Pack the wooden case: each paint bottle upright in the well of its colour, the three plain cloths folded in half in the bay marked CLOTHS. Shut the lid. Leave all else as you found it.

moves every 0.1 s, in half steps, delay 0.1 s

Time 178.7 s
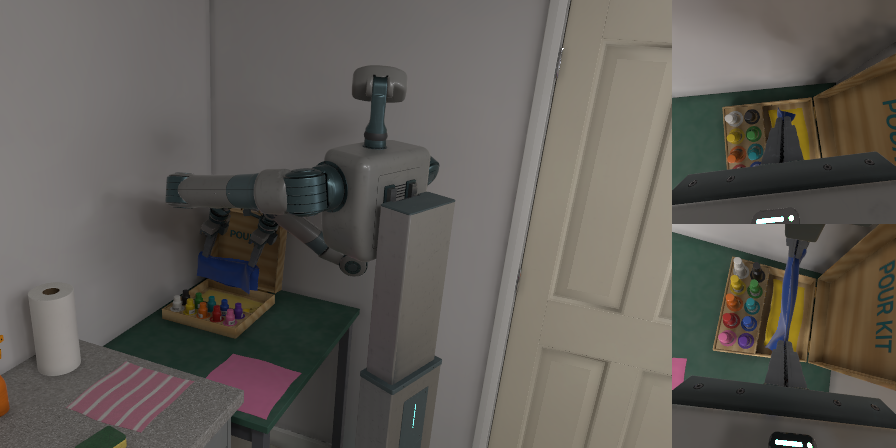C519 R433716733470592525536486592002e527697717 L388716749471592525535486592002e394624654

hold
hold
hold
hold
hold
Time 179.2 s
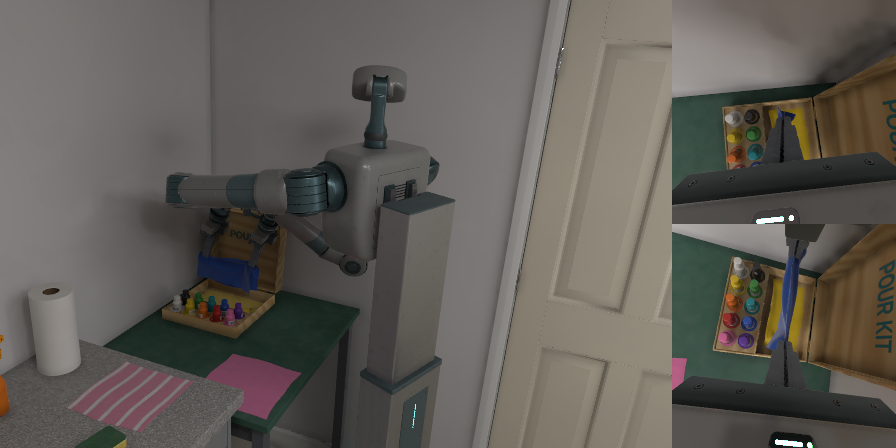C519 R433716733470592525536486592002e527697717 L388716750471592525535486592002e394624654

hold
hold
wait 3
R504504507501498499500 L504504507501500499500
R505512517503498495500 L505512517503498497500
R505524530506498492500 L508524530506500495500
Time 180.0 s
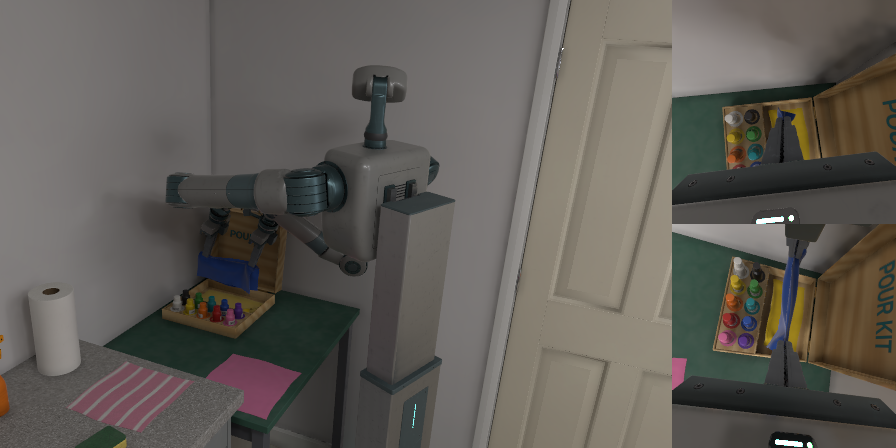C519 R433716733470592525536486592002e527697717 L388716750471592525535486592002e394624654

R506534540508500491500 L509534540509502492500
R507544550511502488500 L510544550511504488500
R508550554512504487500 L512550559512504487500
R511554560512506484500 L513554563514504485500
R515556562515506484500 L516556563516504485500
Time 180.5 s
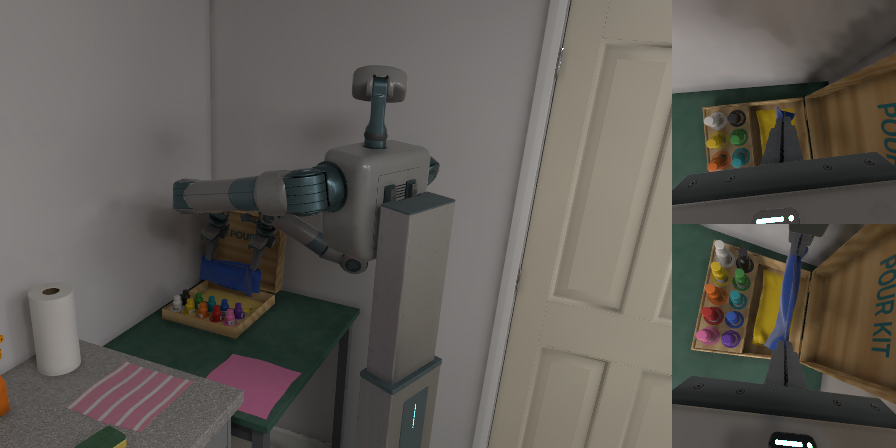C519 R434723741476592530534479591002e527696721 L389723758477593530535479591002e399630658

R519552561515504484500 L518554559516504485500
R521548554516502485500 L521548554516504485500
R521536548513502488500 L521536548515502487500
R520526541512502489500 L520526541512502489500
R516516534509502492500 L516516534510502494500
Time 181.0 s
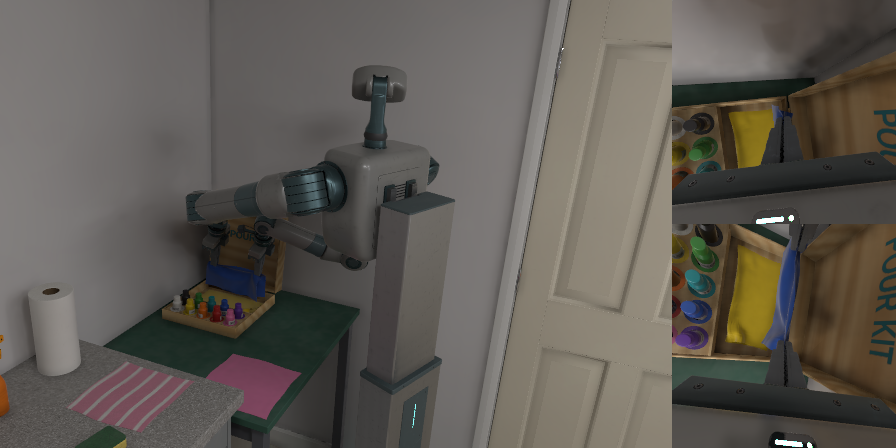C519 R437734752487591540534466588002e528695724 L392734770488591540534466588002e407640664

R513510526507502493500 L514510525509500495500
R509506516
L505500506
hold
hold
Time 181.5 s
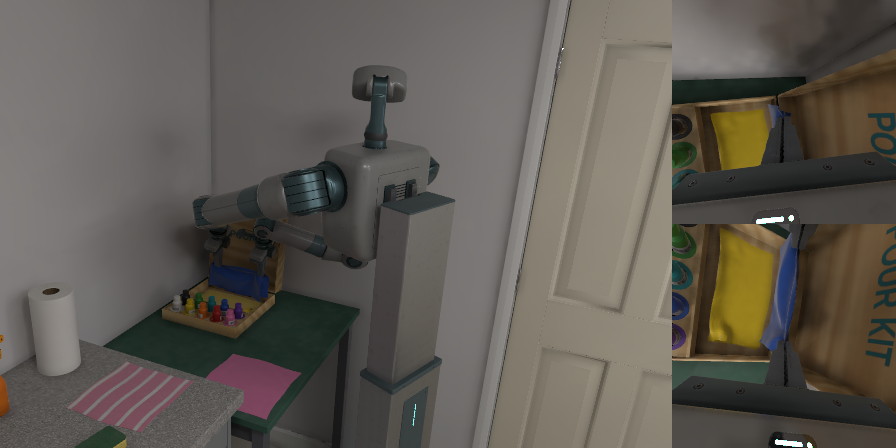C519 R439736758491589544533461586002e528694726 L394736775491589544533461586002e411644666

L503498497
hold
hold
hold
hold
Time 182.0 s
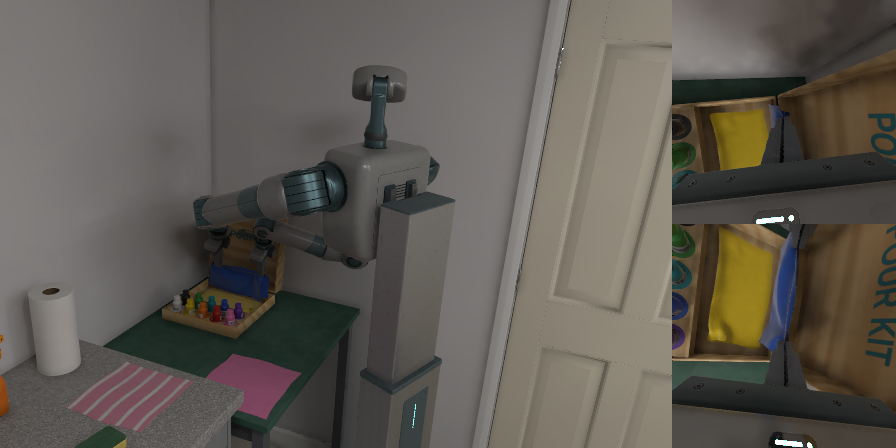C519 R439736758491589544533461586002e528694726 L394736775491589545533460586002e411644667

hold
hold
hold
hold
hold
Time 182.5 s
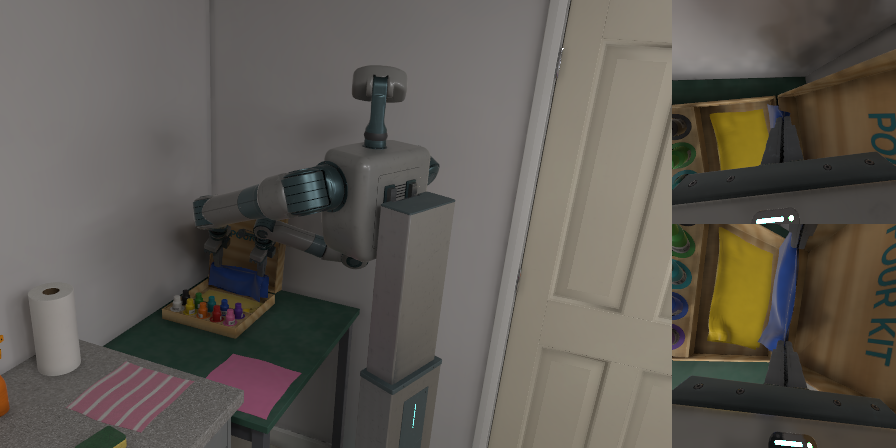C519 R439736758491589544533461586002e528694726 L394736775491589544533460586002e411644667

hold
hold
R498502491 L500498492497502500500
R497504484497500500500 L498502483
R493510471496500501500 L496508471496502501500
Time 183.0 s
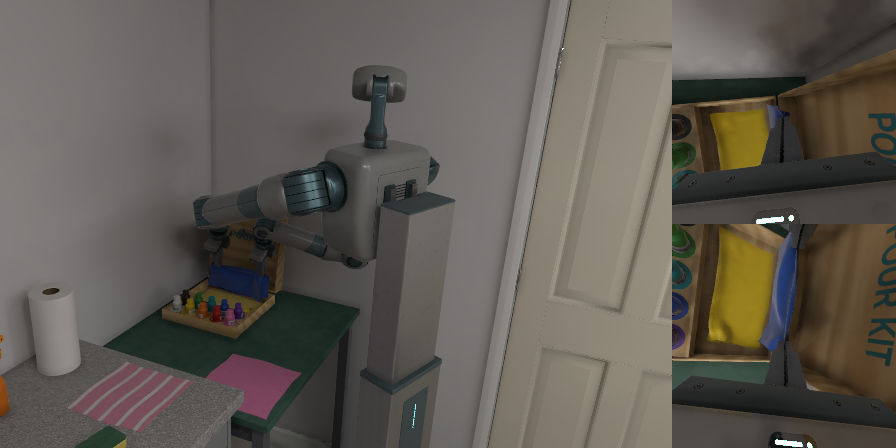C519 R439736757491589544533461586002e528694726 L394736775491589544533461586002e411644667

R492514464494500502500 L492514461496500501500
R488522457 L490520455494500502500
R487526453496500501500 L486526451
R483532451 L484530450496500501500
R483534451496500501500 L486534451
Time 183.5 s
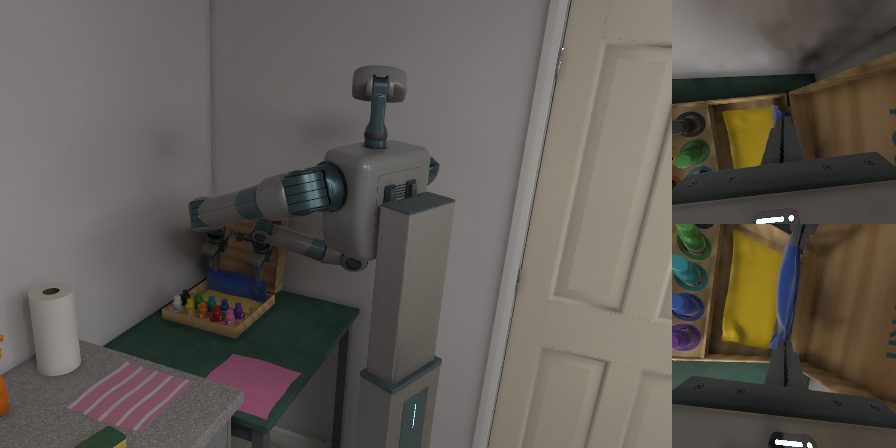C519 R437740751491591541534464587002e527695722 L392740768491591541534464587002e408644663

R484538452 L484536452497500500500
R484538452 L484538452497502500500
R484540455497500500500 L486540454497502500500
R485540457 L486540454497502500500
R485540457497500500500 L485540457497500500500
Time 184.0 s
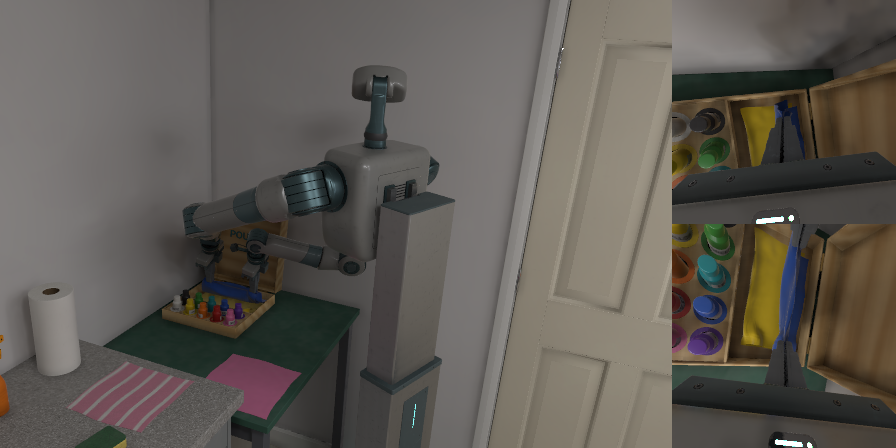C519 R434748742491591539534466588002e524697715 L389748759491591540535466587002e405648656

R487540458 L485540457497500500500
R487538461497500500500 L487538458
R488536462 L488534462497500500500
R490532468 L490530468
R492526473 L494524473
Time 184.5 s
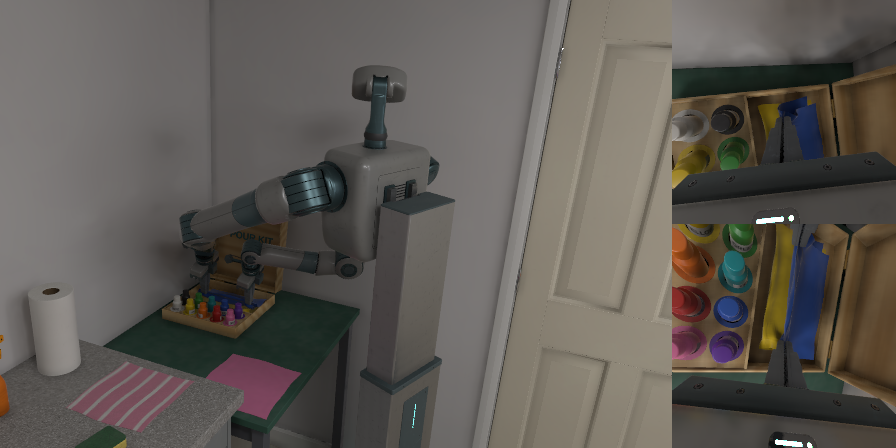C519 R430756734491592538534467588002e521697709 L385756751491592538535467588002e404652652

R495518480499502501500 L495518480
R498514486 L497512484
hold
R500502494499500499500
hold
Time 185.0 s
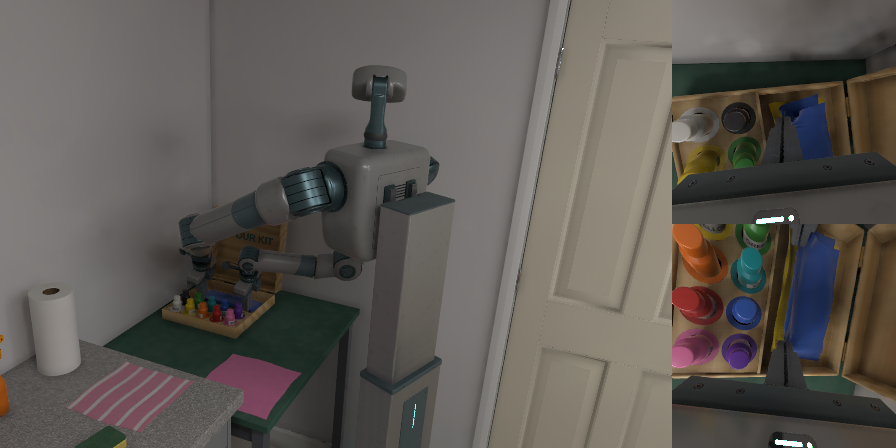C519 R429760730491592537535468588002e520697706 L384760747492592537535468588002e404654650

R501498499
hold
hold
R503498500501500501514 L503498497500500500514
hold
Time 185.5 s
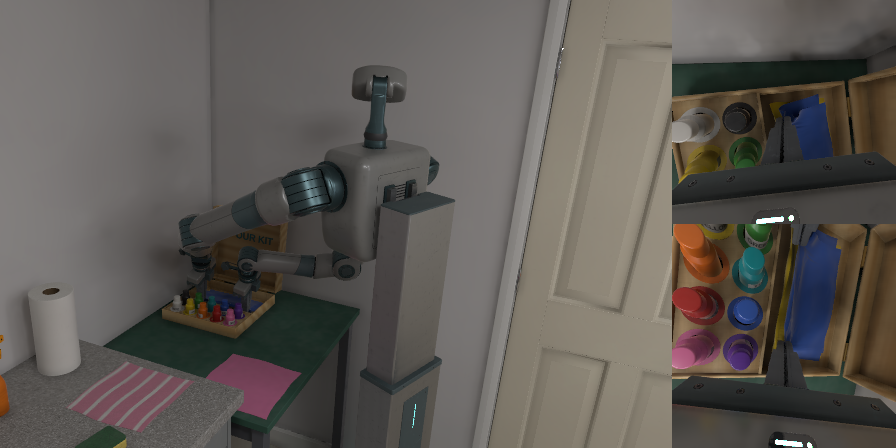C519 R429760729492593537534468588002e519697706 L384760747492592537535468588002e404654650

hold
R503498500500500500500 L504496499
hold
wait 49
R502486496499500501500 L502488496499500501500
R500474492496500504500 L500476492497500503500
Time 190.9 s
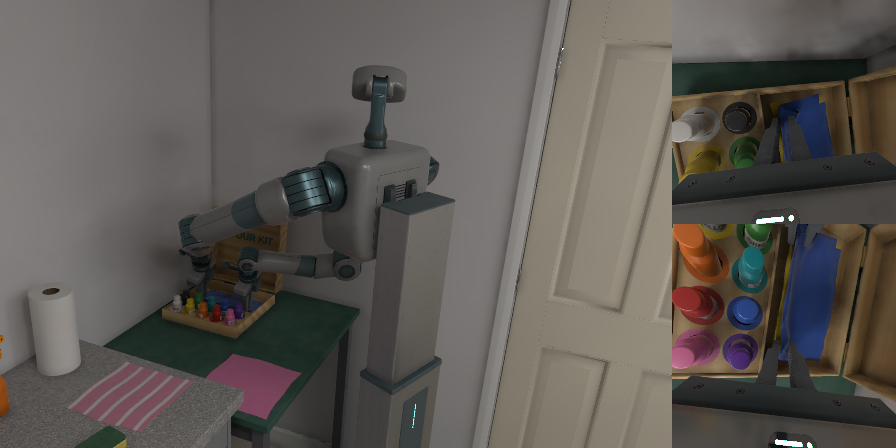C519 R429760729492592537534467588016e520697706 L384760747492592537535468588016e404654650

R499460487493500507500e506500510 L501460486494500505500
R502448485491500508500 L501446483491500508500
R505436485490498509500 L507432483487498509500
R511426488488498511500 L509424486485498510500
R512424492487498512500 L512422489485498510500
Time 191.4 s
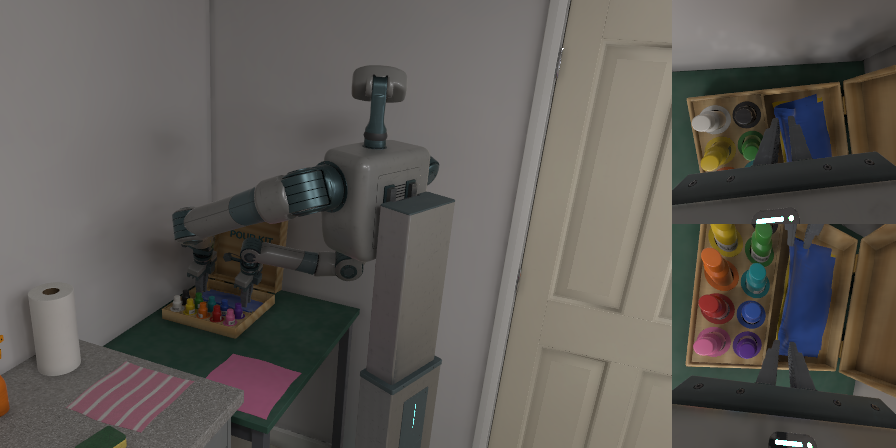C519 R429752727487594532535474590016e522697707 L384752744488594532535474590016e400648648

R514428495487500512500 L515426492487498512500
R513438496487500509500 L514438495488500511500
R511448498490500506500 L513448496491500508500
R509460498 L509458498493500507500
R509470498496500504500 L509468498
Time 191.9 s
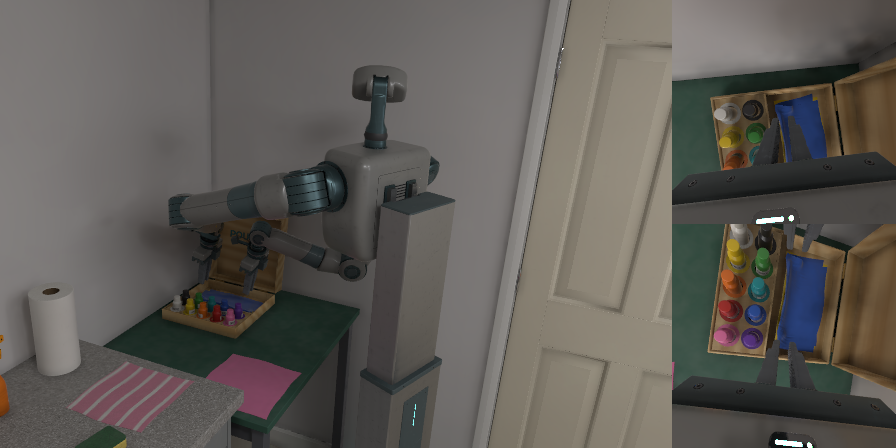C519 R431739726481595524536484592016e525699709 L386739743481595525536483592016e396639650

R507480499
L506490498497500500500
hold
hold
R501498499
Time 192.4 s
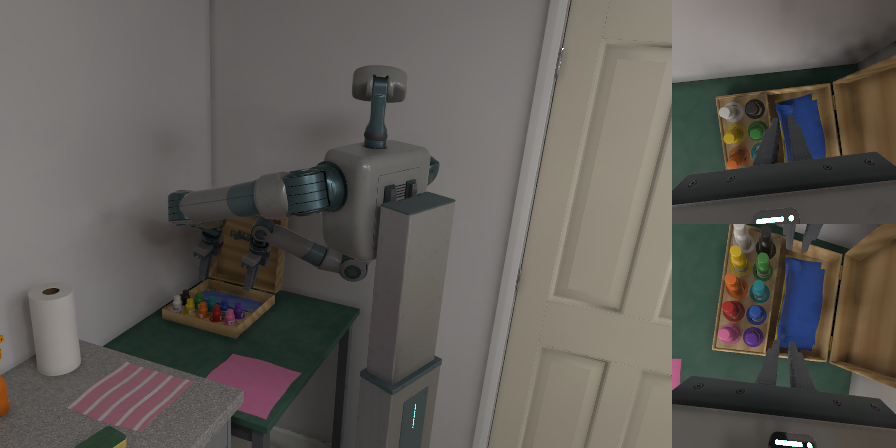C519 R431736726479595522536486592016e526699710 L386736743480595522536486592016e396636650

L503496500
hold
hold
hold
L506496500
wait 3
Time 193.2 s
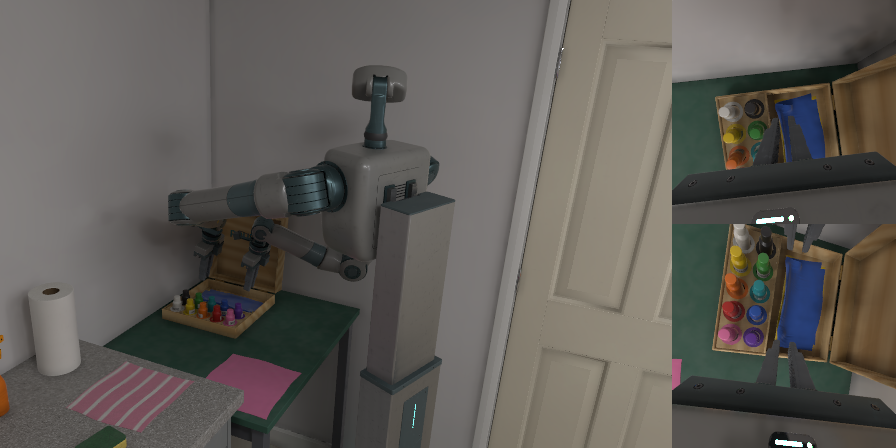C519 R431736726479595523536486592016e526699710 L387736743480595522536486592016e396636651

B500500501
B500500507
L501498499 B499501519
B498503533
B497504545
B496504555
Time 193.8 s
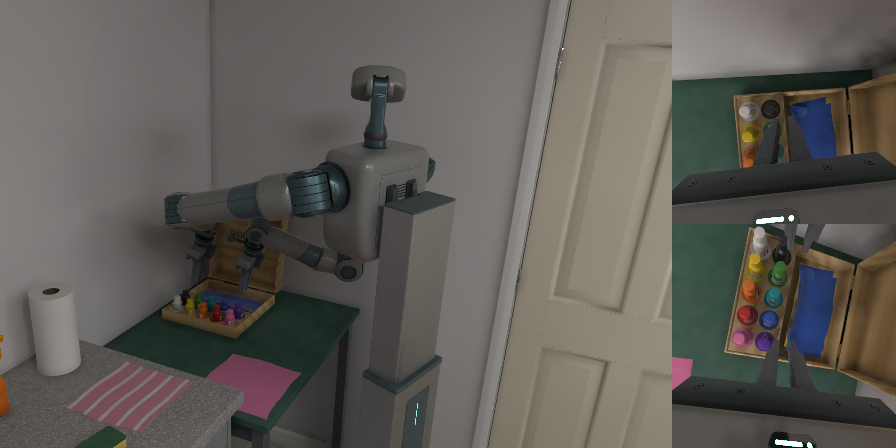C519 R425736717478595521530486595016e522699708 L379736732478595521530486594016e395636642

B496504564
B496505571
B496505575
B495505576
B495505575
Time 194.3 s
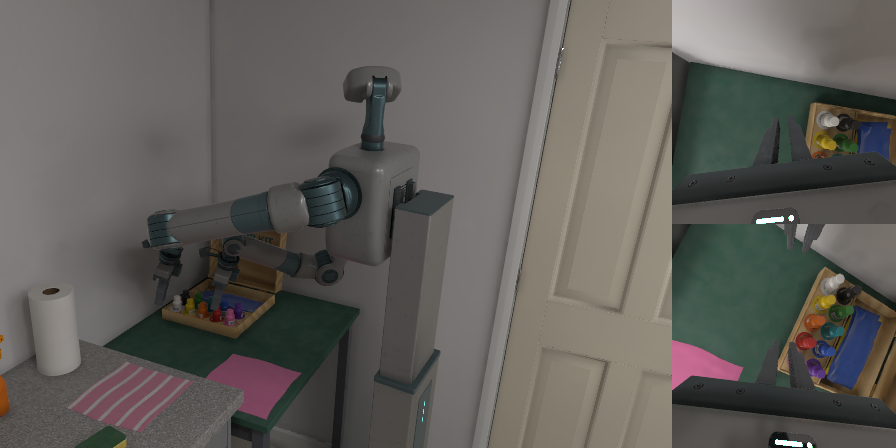C519 R407736682473595515505486599016e503699698 L358736684474595515505486599016e396636604

B496505570
B496504563
B497504554
L503498503499500501500 B497503544
B498502531
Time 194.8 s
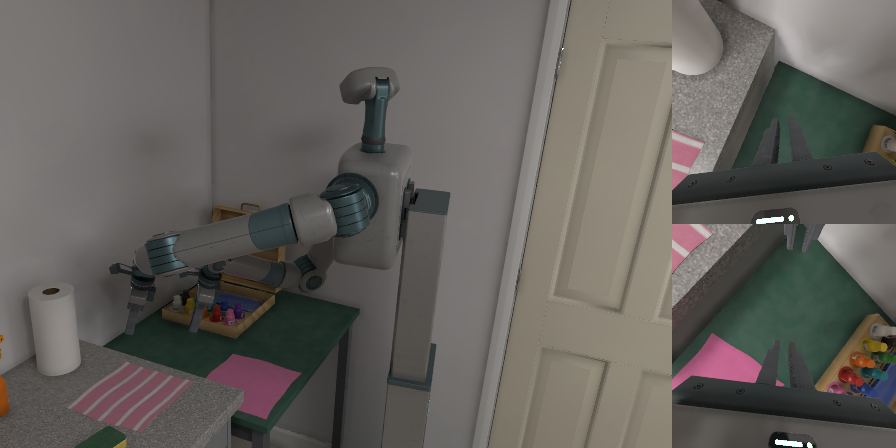C519 R398736646471595508482486597016e488699684 L351736637471595509482486597016e407636566

L503498503 B499501518
hold
hold
hold
hold
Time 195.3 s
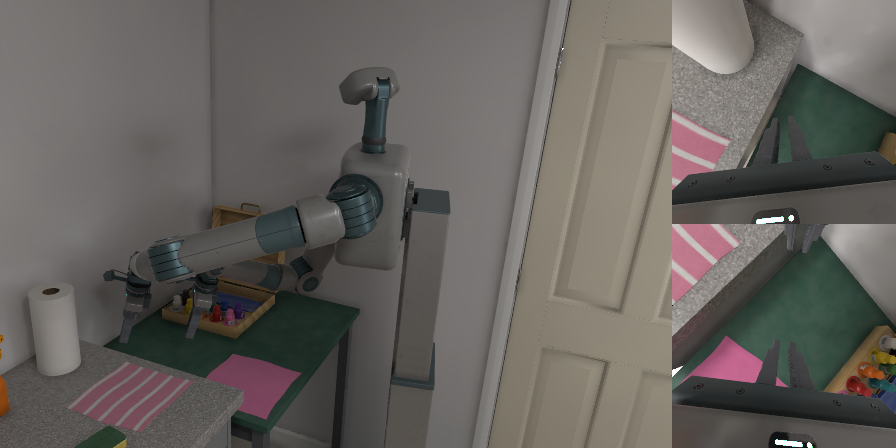C519 R397736639470595507477486596016e484699680 L351736628471595507477486596016e412636558

hold
R517500504499496499526 L519498494500494500526
R531502507499490496500 L536502489500488497500
R550506514498482494500 L561506481498480494500
R567506518498474491500 L581508473498474491500
